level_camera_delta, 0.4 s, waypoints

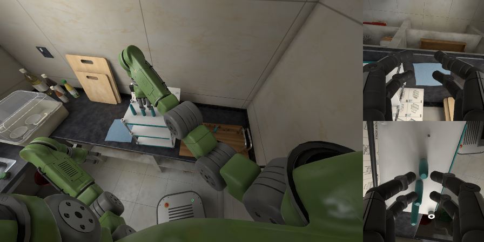R -185 490 455, 0 100 0, 11 0 -99, 21, tips 18 -19 147, 18 18 147, -18 18 146, -18 -18 146. L -484 652 219, 2 97 23, -99 0 11, 32, tips 18 24 146, 18 -24 147, -18 -24 146, -18 24 146. Base. Camera 899, 0 81 58, 100 0 0

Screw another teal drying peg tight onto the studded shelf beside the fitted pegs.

R507501486500394500499t500500499i500500499m500500500r500500500 L500500500500500500500t500500500i500500500m500500500r500499500 B500500500
